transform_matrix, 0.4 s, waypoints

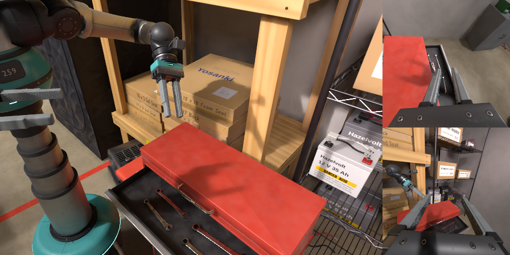R 383 -9 1144, 53 84 -7, 85 -53 2, 80. L 399 257 1010, 63 -43 -64, -24 -90 37, 26. Camera 828 -111 1376, -57 57 -59, 72 70 -1
right matrix: 0.022 0.846 0.533 0.383 0.069 -0.533 0.843 -0.009 0.997 0.019 -0.070 1.144; gripper: 0.080
left matrix: 0.738 -0.245 0.629 0.399 0.073 -0.898 -0.435 0.257 0.671 0.367 -0.644 1.010; gripper: 0.026

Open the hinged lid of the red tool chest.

right matrix: 0.021 0.846 0.532 0.383 0.069 -0.532 0.844 -0.009 0.997 0.019 -0.070 1.144
left matrix: 0.904 -0.162 0.396 0.392 -0.110 -0.982 -0.151 0.181 0.413 0.093 -0.906 0.905
